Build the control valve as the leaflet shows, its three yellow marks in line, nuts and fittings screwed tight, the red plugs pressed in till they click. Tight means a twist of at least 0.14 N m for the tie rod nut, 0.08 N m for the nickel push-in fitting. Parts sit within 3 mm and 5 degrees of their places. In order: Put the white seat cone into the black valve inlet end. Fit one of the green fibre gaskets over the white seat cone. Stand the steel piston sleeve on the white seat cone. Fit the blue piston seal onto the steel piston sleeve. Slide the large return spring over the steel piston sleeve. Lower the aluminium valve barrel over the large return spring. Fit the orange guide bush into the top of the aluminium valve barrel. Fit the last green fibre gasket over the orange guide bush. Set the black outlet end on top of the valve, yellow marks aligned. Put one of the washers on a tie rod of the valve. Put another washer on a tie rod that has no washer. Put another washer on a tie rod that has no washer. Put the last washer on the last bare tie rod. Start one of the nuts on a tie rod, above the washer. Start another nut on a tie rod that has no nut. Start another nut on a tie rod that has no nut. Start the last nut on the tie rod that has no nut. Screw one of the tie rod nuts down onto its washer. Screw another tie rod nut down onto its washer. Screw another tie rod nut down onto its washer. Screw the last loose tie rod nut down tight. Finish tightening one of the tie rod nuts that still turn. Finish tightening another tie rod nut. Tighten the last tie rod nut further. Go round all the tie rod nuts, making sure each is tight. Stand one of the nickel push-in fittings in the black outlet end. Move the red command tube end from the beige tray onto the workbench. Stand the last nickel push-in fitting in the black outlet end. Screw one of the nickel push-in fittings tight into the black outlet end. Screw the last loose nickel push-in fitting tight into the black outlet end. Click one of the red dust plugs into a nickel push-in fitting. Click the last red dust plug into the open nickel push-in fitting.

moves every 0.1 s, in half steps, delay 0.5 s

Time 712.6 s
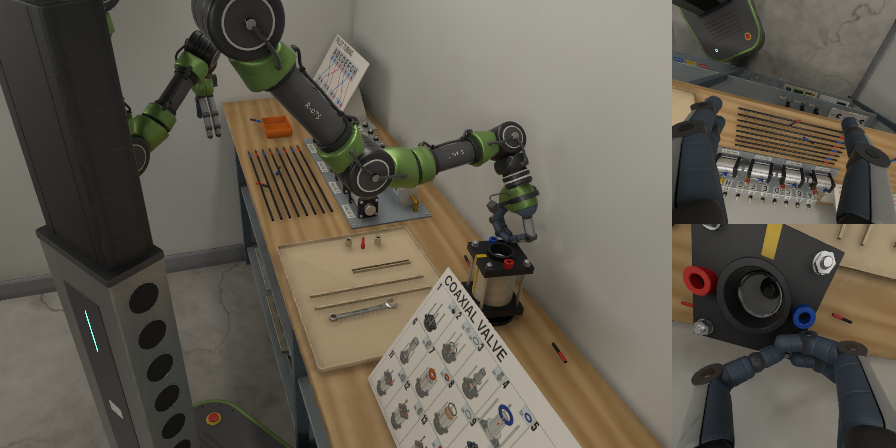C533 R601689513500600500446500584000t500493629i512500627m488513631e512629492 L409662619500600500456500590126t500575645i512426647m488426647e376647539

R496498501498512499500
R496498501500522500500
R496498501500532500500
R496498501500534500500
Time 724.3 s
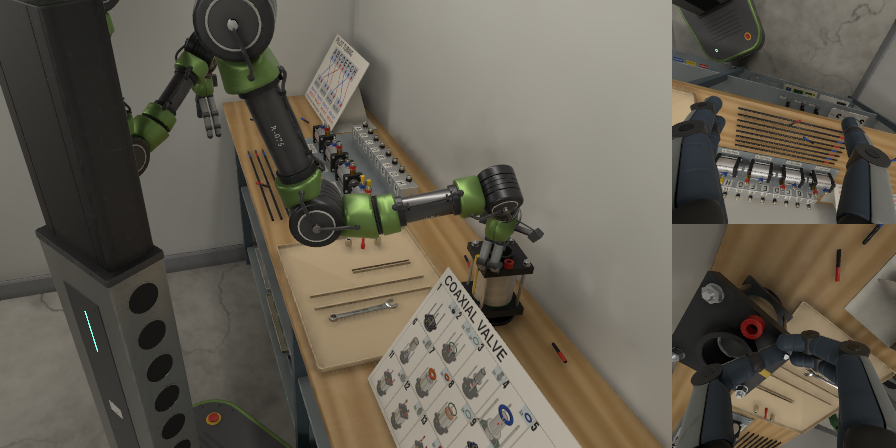C533 R586689489499600499441499419000t500492629i512502627m488513632e491643471 L409662619500600500456500590126t500575645i512426647m488426647e376647539

Rt500514490i500496497m500484491
R496498499500510500500
R496498499500526500500
R494498498500542500500t500515489i500495497m500483490
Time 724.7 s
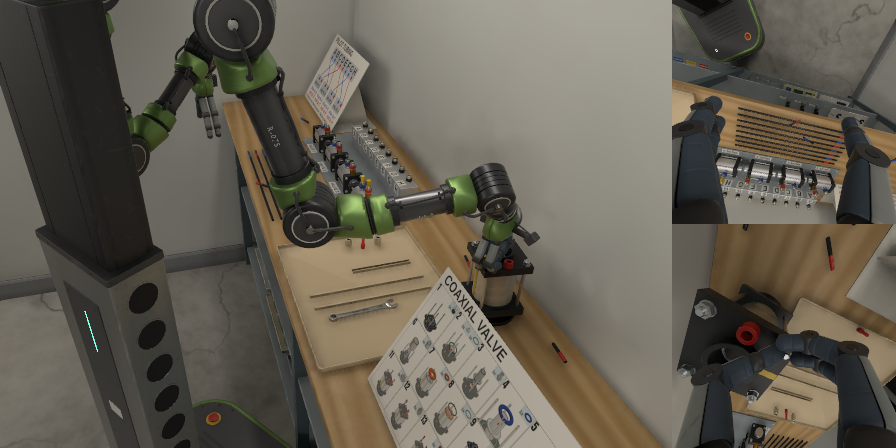C533 R585689489500600500430500429000t500492629i512501627m488513632e488643471 L409662619500600500456500590126t500575645i512426647m488426647e376647539

R496498499500552500500
R494498498501556498500
R494498498501556498500t500516488i500495496m500481489
R494498498499548497500
hold
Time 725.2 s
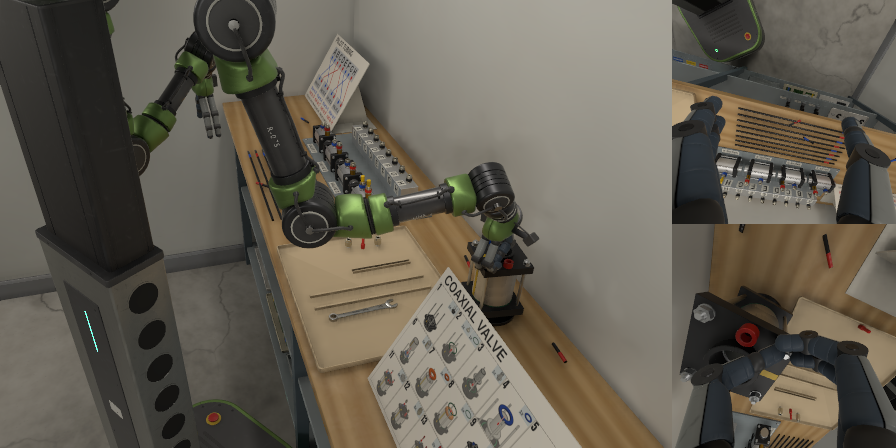C533 R585689489500600500425499434000t500492629i512501627m488513632e487644471 L409662619500600500456500590126t500575645i512426647m488426647e376647539

hold
hold
hold
hold
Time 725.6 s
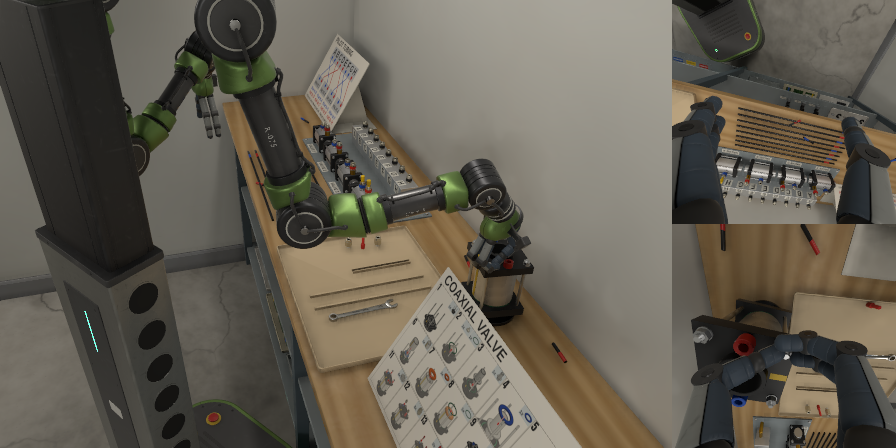C533 R585689489500600500409499457000t500492629i512500627m488513632e484644472 L409662619500600500456500590126t500575645i512426647m488426647e376647539

R496498501500496500500t500513491i500496497m500485492
R497498501500488500500t500505497i500499499m500495498
R499498502500472500500t500499500i500501500m500501500
R501498503500456500500t500498500i500502500m500502500
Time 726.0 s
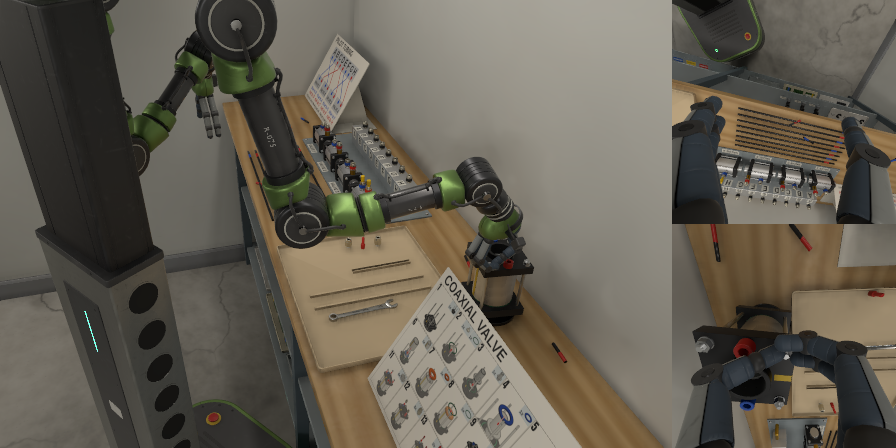C533 R585689489500600499406500467000t500492629i512500627m488513632e483645472 L409662619500600500456500590126t500575645i512426647m488426647e376647539

R503498503500432500500t500496500i500503500m500504500
R505498504500414500500t500495500i500504500m500505500
R506496506502398501500t500494501i500510502m500502500
R504494508503392499500i500510503m500499499
R502496505503388499500
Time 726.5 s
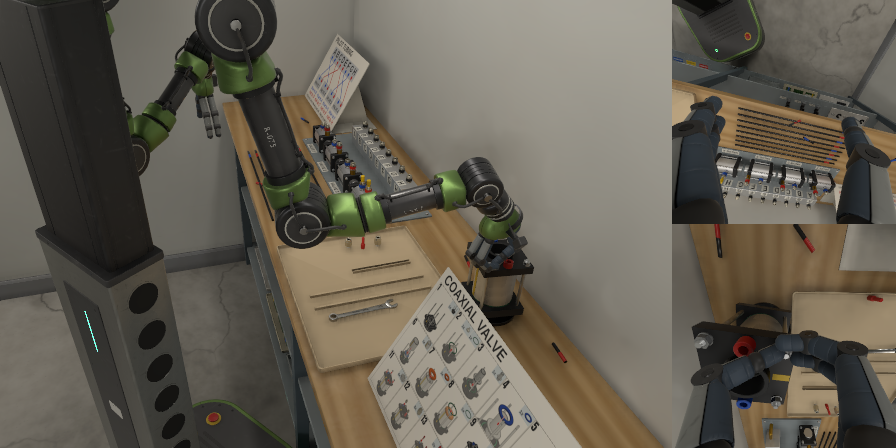C533 R585689489500600499409499459000t500492629i512501627m488513632e484645472 L409662619500600500456500590126t500575645i512426647m488426647e376647539

R499498504503394499500i500505502m500498499
R497500501503422499500
R497498501502454501500
hold
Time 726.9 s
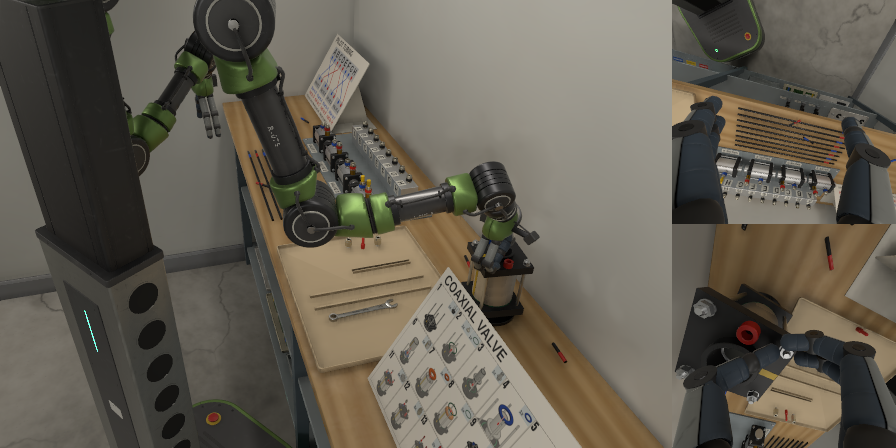C533 R586689490499600498435498424009t500486629i512508628m488517632e488643471 L409662619500600500456500590126t500575645i512426647m488426647e376647539

hold
hold
hold
hold
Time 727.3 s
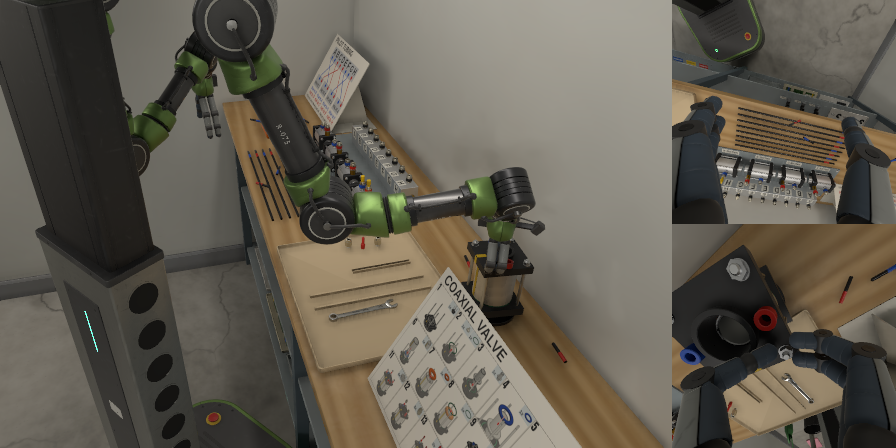C533 R586689490501600499478499402013t500485630i512514630m488515631e495641470 L409662619500600500456500590126t500575645i512426647m488426647e376647539

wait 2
Rt500505500i500495500m500495500
hold
Rt500505500i500495500m500495500
Rt500505500i500495500m500500499
Rt500505500i500495500m500500499
Ri500495500
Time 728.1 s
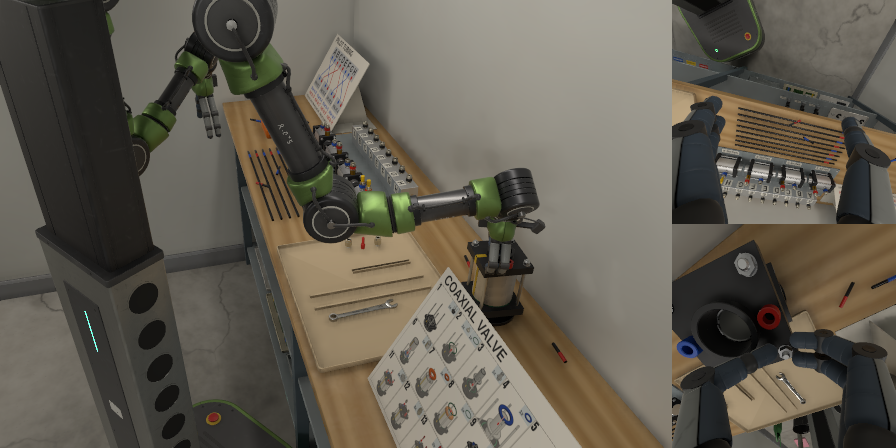C533 R586689490500600500487500401013t500485630i512514630m488515631e497640470 L409662619500600500456500590126t500575645i512426647m488426647e376647539

Rt500503497i500499498m500495498
Ri500500498
R497500497500508500500t500504497i500498499m500492498
R497498497501520498500t500505497i500498499m500492497
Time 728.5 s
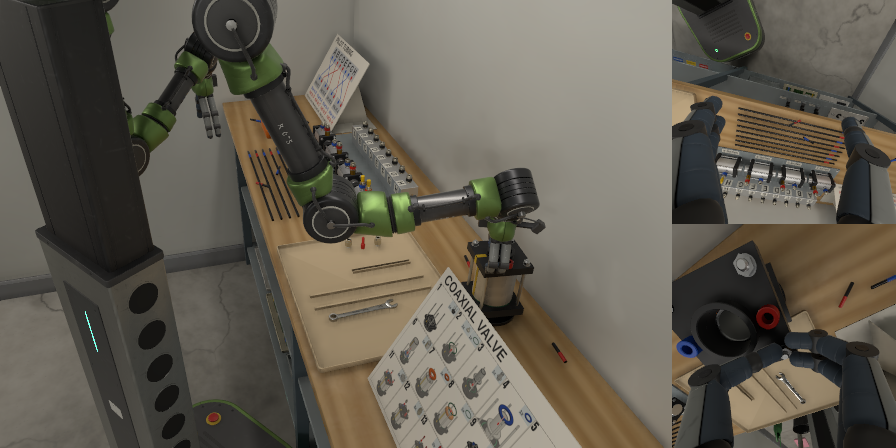C533 R586689490500600500487500401003t500490630i512509630m488512631e497640470 L409662619500600500456500590126t500575645i512426647m488426647e376647539

R497498497501534498500t500506497m500492497
R495500496500544500500t500507496i500498499
R495500496500540500500m500491496
Rt500508495i500498499
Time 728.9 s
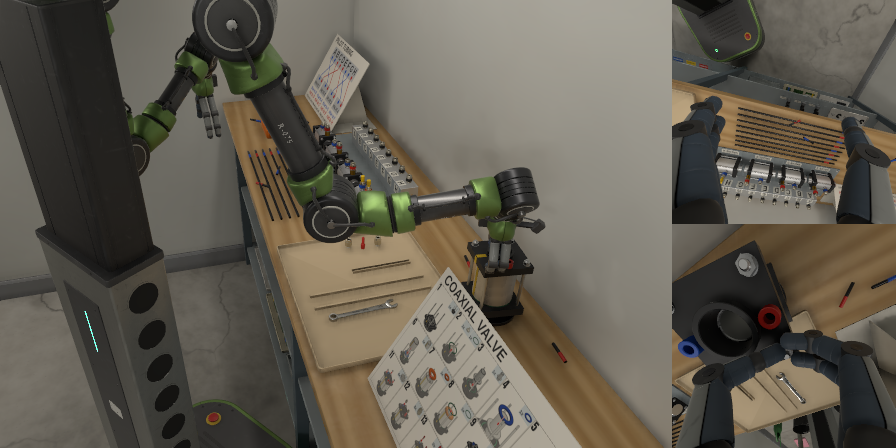C533 R586689490500600499487499401000t500493629i512505629m488513631e497640470 L409662619500600500456500590126t500575645i512426647m488426647e376647539

Ri500498499m500490496
R496500499t500509495i500498499
Rt500509494i500498499m500489495
R496500499500502500500t500510494i500498499
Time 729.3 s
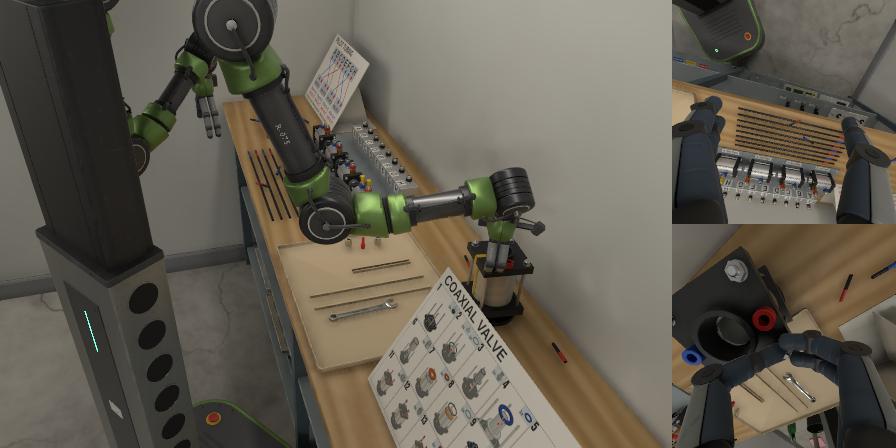C533 R586689490500600500473500404000t500492629i512504629m488513631e495641470 L409662619500600500456500590126t500575645i512426647m488426647e376647539

Rt500510493i500497498
Rt500511493m500488494
hold
R496500499500512500500
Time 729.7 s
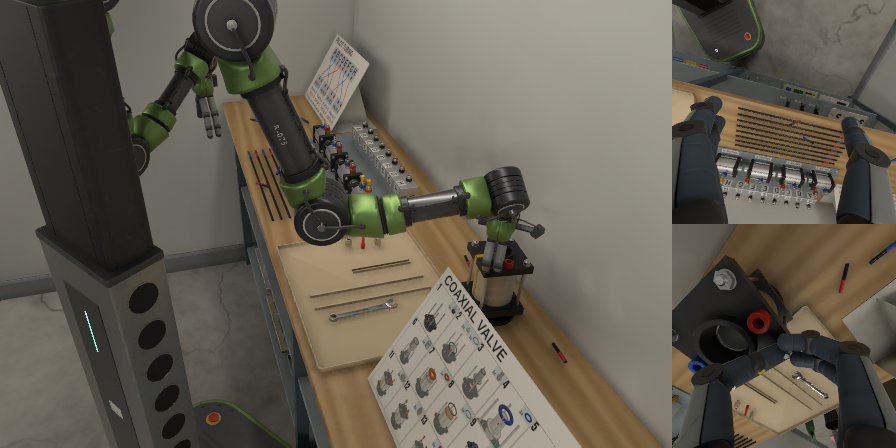C533 R586689490500600500463500407000t500492629i512503628m488513631e493642470 L409662619500600500456500590126t500575645i512426647m488426647e376647539

R496498499500536500500t500512492i500497498m500487493
R497500497500560500500
R493500496501574498500
R493500496501568498500t500513491i500496497m500485492
R495500496501546498500
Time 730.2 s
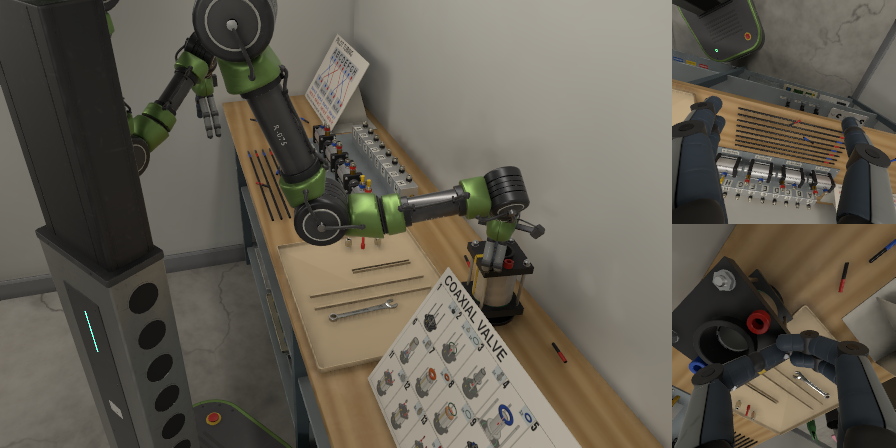C533 R586688490500600500461500408000t500492629i512502628m488513632e493642470 L409662619500600500456500590126t500575645i512426647m488426647e376647539

Rt500514490i500495497
Rm500484491
hold
Rt500515488i500495496m500483490
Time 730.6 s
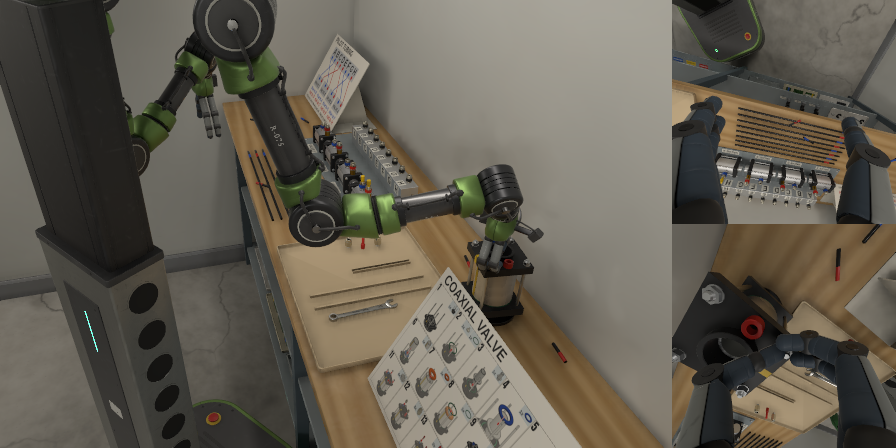C533 R586689489499600499441499420000t500493629i512501628m488513632e490643471 L409662619500600500456500590126t500575645i512426647m488426647e376647539

hold
R496500499500512500500
R496498499500532500500t500517488i500494496m500482490
R494498498500550500500
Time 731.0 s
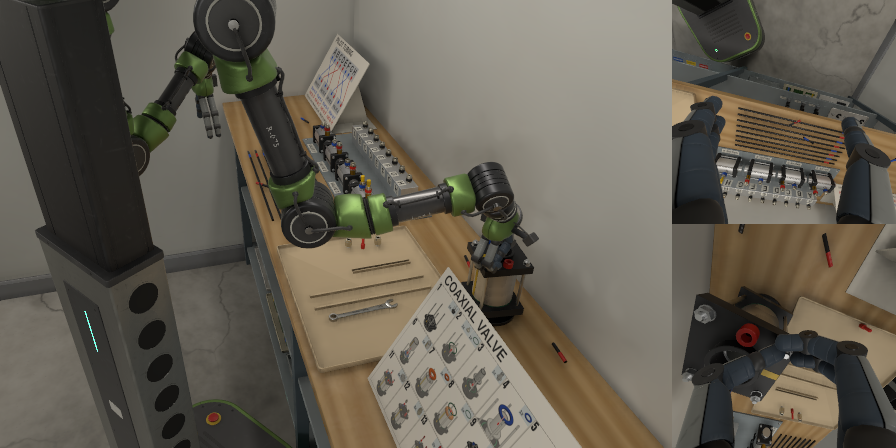C533 R585689489500600500426500433000t500493629i512501627m488513632e487644471 L409662619500600500456500590126t500575645i512426647m488426647e376647539

R492500497500562500500
R492500497498556499500t500517487m500481489
R492500497499538497500
hold
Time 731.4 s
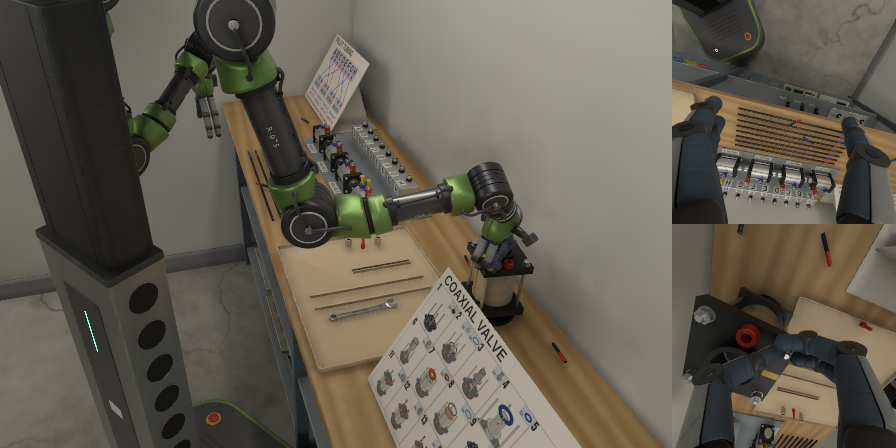C533 R585689489500600500424500435000t500493629i512500627m488513631e487644471 L409662619500600500456500590126t500575645i512426647m488426647e376647539

hold
R496500499500504500500
hold
hold
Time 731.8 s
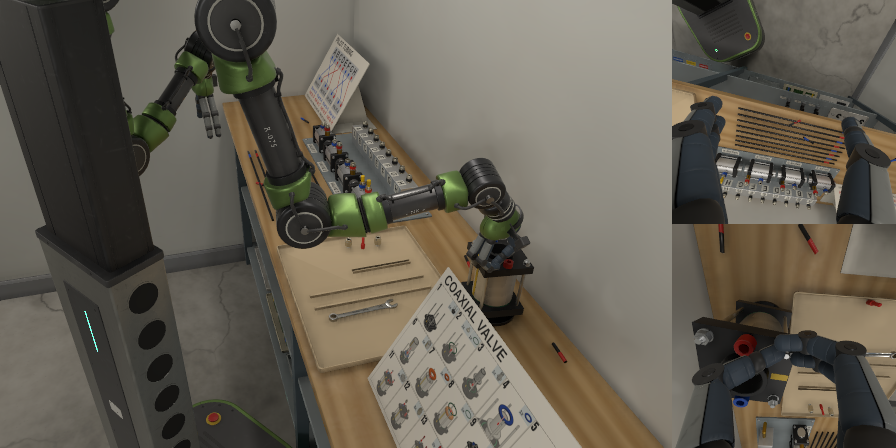C533 R585689489499600500409499460000t500493629i512500627m488513632e484644472 L409662619500600500456500590126t500575645i512426647m488426647e376647539

hold
R496500501500494500500t500509494i500497498m500490495
R497500501500486500500t500500501i500499500m500499500
R497500501500472500500t500498500i500502500m500501500
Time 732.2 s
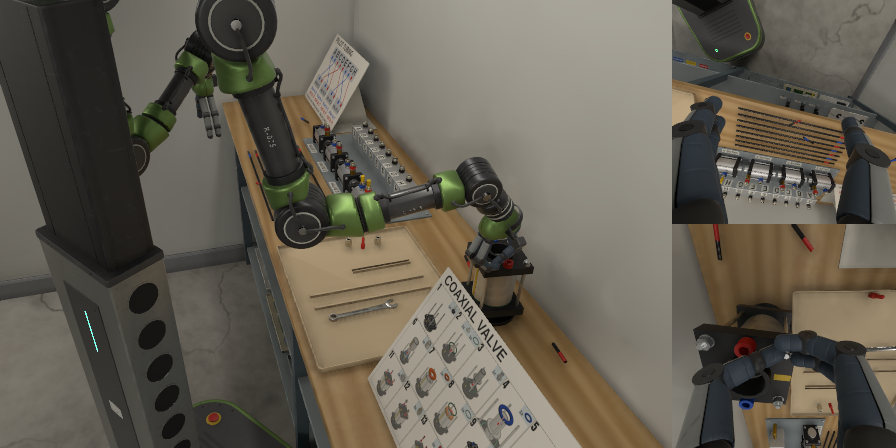C533 R585689489500600499406500465000t500493629i512500627m488513632e483645472 L409662619500600500456500590126t500575645i512426647m488426647e376647539

R501500503500456500500t500497500i500503500m500503500
R503500503500430500500t500496499i500504499m500505500
R507498504500410500500t500493500i500510501m500506500
R506494506500394500500t500493500i500510502m500501499
R506494508503388499500t500496500i500509502m500498499
